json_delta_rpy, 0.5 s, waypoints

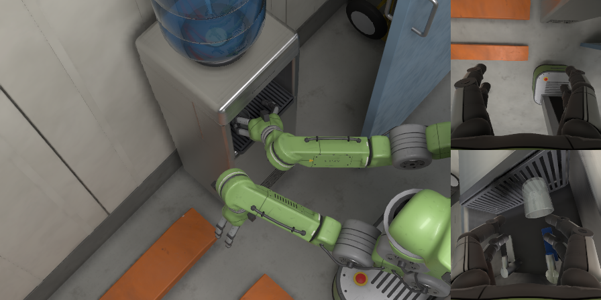R 642 82 117, 75 -29 -59, 45 88 15, 65, tips 18 -41 146, 18 40 147, -18 40 146, -18 -40 146. L 448 330 120, 0 0 -100, 0 -100 0, 126, tips 18 74 147, 18 -74 147, -18 -74 147, -18 74 147. Camera 43 624 1813, 31 -22 -92, -72 -69 -8

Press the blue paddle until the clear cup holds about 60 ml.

{"right": {"position": {"x": 2.9, "y": -0.2, "z": 0.0}, "rotation": {"roll": 0.2, "pitch": 0.4, "yaw": -1.2}, "thumb": {"thumb_x": 0.0, "thumb_y": -0.1, "thumb_z": 0.0}, "index": {"index_x": 0.0, "index_y": -0.5, "index_z": 0.0}, "middle": {"middle_x": 0.0, "middle_y": 0.3, "middle_z": 0.0}}, "left": {"position": {"x": -0.1, "y": -0.1, "z": 0.1}, "rotation": {"roll": 0.0, "pitch": -0.1, "yaw": 0.0}}}
